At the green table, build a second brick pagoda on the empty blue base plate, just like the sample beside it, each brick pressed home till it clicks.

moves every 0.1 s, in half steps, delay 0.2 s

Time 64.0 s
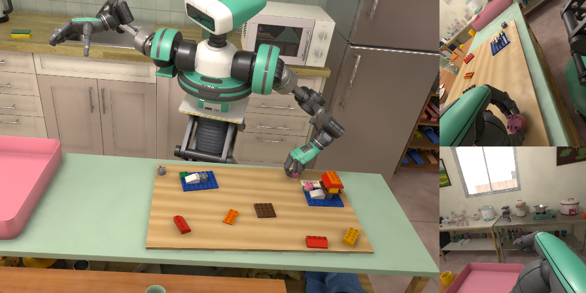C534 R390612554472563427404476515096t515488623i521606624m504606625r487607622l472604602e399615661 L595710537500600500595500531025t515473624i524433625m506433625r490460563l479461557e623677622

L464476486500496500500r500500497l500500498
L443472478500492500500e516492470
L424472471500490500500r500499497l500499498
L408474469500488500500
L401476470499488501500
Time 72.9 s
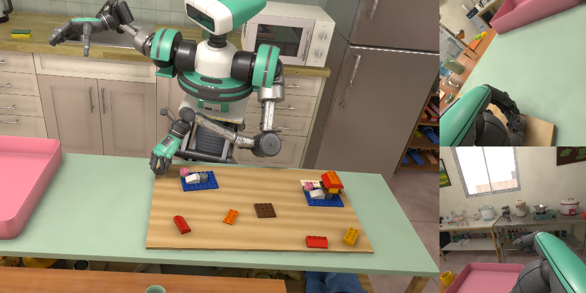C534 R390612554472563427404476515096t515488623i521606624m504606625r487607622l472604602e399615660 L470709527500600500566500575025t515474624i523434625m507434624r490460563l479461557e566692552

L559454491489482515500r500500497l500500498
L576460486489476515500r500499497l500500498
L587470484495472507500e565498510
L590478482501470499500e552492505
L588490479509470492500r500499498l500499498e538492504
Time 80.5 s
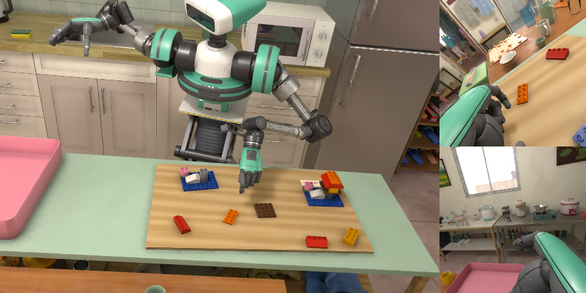C534 R390612554473563427404476515096t515488623i521606624m504606625r487607622l472604602e399615661 L544703496490599487499513599038t515490615i515416615m506456574r490460566l479461559e620679572

L559516458518486500500
L541514471514490501500
L525514483508494501500
L512508492504498499500
hold
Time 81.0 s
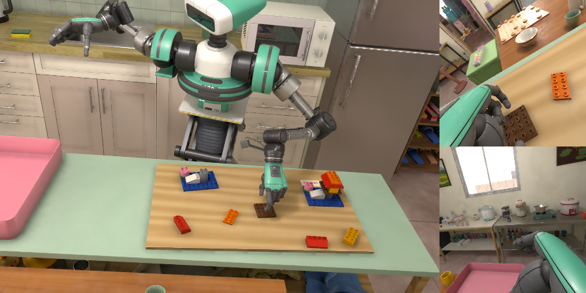C534 R390612554472563427404476515096t515488623i521606624m504606625r487607622l472604602e399615661 L560707486490600500486498599038t515489614i515416615m506456574r490460566l479461559e621677571

hold
L499500501
hold
hold
L500510500e503496500
L500522500
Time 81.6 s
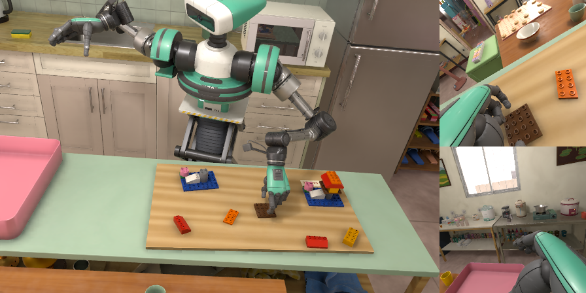C534 R390612554472563427404476515096t515488623i521606624m504606625r487607622l472604602e399615660 L561708486491600501486497599038t515489614i515416615m506456574r490460566l479461559e620677570

L501524499
L500520500
L500516500
L500514500
L500510500
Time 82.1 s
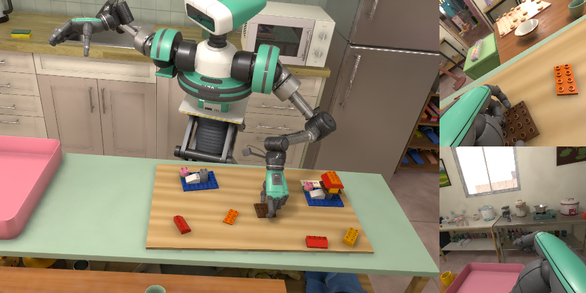C534 R390612554472563427404476515096t515488623i521606624m504606625r487607622l472604602e399615660 L561713485491600501486497599038t515489614i515416615m506456574r490460566l479461559e621678571

Li500501500
hold
Lt500498500i500504500
Lt500495500i500507500m500500498r500500499l500500499
Lm500500497r500500498l500499498
Lm500500497r500500497
Li501505499m500500497l500499498
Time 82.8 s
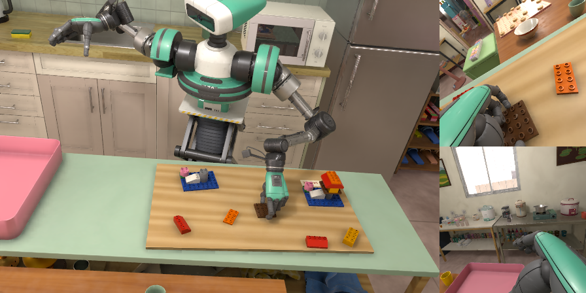C534 R390612554472563427404476515096t515488623i521606624m504606625r487607622l472604602e399615660 L561714485491600501486498599037t515489614i515417615m506456573r490460565l479461559e620678571

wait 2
L500502503
L500500503
L500498500
L500496500
L500492500
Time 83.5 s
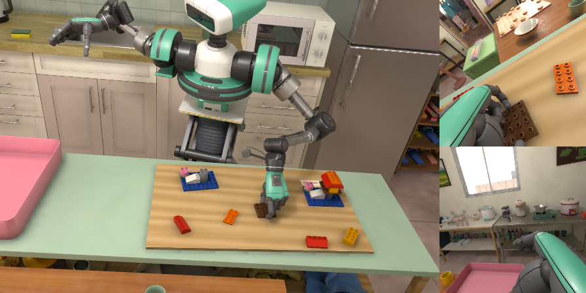C534 R390612554472563427404476515096t515488623i521606624m504606625r487607622l472604602e399615660 L561714485491600501486497599036t515488614i515418614m506456570r490460563l478460557e620678571

L500488503t500496499i500504500r500499499l501500499
L496480504497500500500t500495499m500500499
L487474509494498500500t500494499i500506499r500499498
L470466521489498502500m500500498l500500499
L453462534484498503500t501493499i501508498l500500498
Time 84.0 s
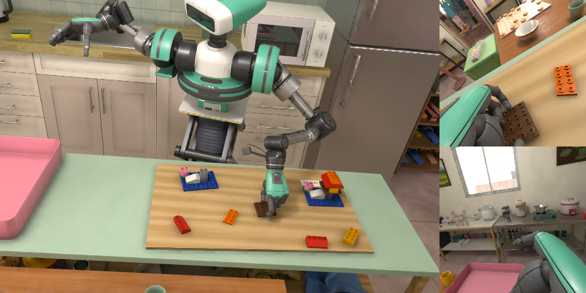C534 R390612554472563427404476515096t515488623i521606624m504606625r487607622l472604602e399615660 L561710486491600500486499599034t515487614i515419614m506456569r490459562l479460556e621677571

L435460547483496505500t501492498m500500498r500499498
L420462555484496506500t501491498i502509498
L411466557490496506500t500490498i501510498m500500498l500499499
L410472558498496504500
L411476557505496503500t500488498i501512497r500500498l500499499e423536456
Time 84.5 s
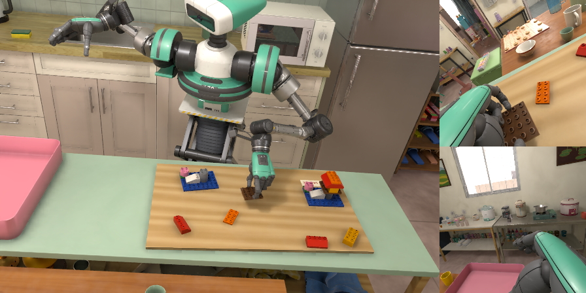C534 R390612554472563427404476515096t515488623i521606624m504606625r487607622l472604602e399615660 L547701495488598487483511598034t516487613i515419614m506456567r490458559l479460554e617682571

L413480553510496502500e415530452
L429486544510498499500t500486498i502513497m500499498r500499498l500500499
L447492534510498496500i502514496l500500499
L457496527509498498500
L453494525508500501500e481462442
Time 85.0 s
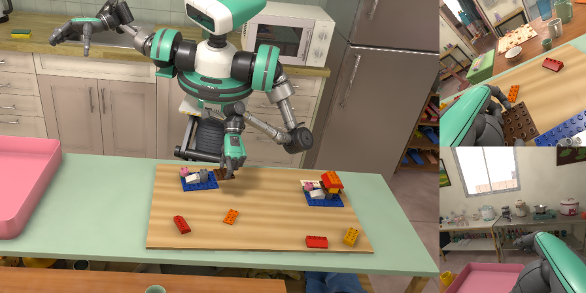C534 R390612554472563427404476515096t515488623i521606624m504606625r487607622l472604602e399615660 L524695509486598489479507597035t515487614i515419614m506456565r490458557l478459553e597691561

L452500527510500499500e506408404
L453508528512496495500e496388399
L465516523510496494500e484418431
L481516514e489458470
L493512507504500499500e498488491
